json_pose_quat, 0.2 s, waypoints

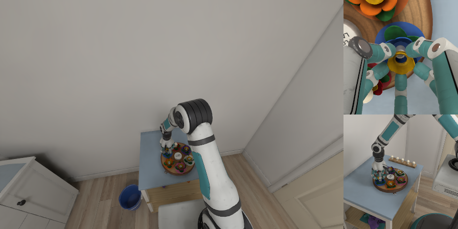R 561 144 75, 0 0 -100, 94 35 0, 34, tips 0 -24 147, 23 -7 147, 15 21 146, -15 21 146, -23 -7 147. Base. Camera 28 177 873, 77 -10 -63, -13 -99 0
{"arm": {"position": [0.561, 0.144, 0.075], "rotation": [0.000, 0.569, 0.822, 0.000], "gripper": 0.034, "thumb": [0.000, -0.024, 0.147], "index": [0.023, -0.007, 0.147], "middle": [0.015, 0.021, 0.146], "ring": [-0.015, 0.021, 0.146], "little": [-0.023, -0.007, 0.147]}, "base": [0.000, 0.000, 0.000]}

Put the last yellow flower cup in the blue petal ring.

{"arm": {"position": [0.560, 0.143, 0.072], "gripper": 0.019, "thumb": [0.000, -0.020, 0.145], "index": [0.019, -0.007, 0.144], "middle": [0.013, 0.017, 0.144], "ring": [-0.012, 0.017, 0.145], "little": [-0.018, -0.006, 0.145]}}
